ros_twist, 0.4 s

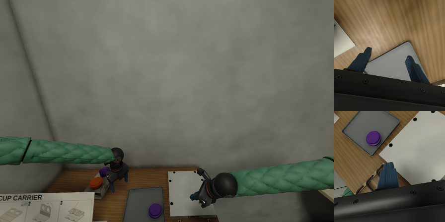R 586 -215 956, 42 45 -79, 73 -68 0, 0. L 766 171 902, 0 0 -100, 67 -74 0, 76. Base. Camera 156 -16 1563, 94 -15 -32, -16 -99 0

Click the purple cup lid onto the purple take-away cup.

right_twist: {linear: {x: 0.000, y: 0.000, z: 0.000}, angular: {x: 0.00, y: 0.00, z: 0.00}}
right_gripper: {position: 0.000}
left_twist: {linear: {x: -0.105, y: -0.209, z: -0.031}, angular: {x: 0.00, y: 0.00, z: 0.00}}
left_gripper: {position: 0.076}
cmd_vel: {linear: {x: 0.000, y: 0.000}, angular: {z: 0.000}}
